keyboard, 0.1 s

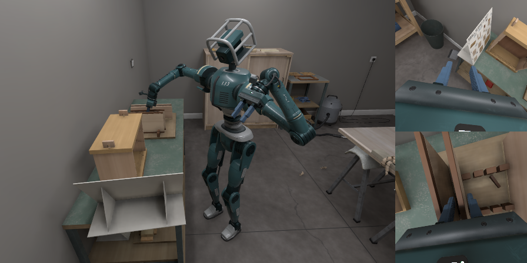R -378 675 1484, -35 94 -1, -7 -1 100, 30. L 168 377 794, -60 70 -39, -54 1 84, 42. Base. Camera 840, 0 49 87, 100 0 0

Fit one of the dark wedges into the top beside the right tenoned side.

R> d4 r11 w1
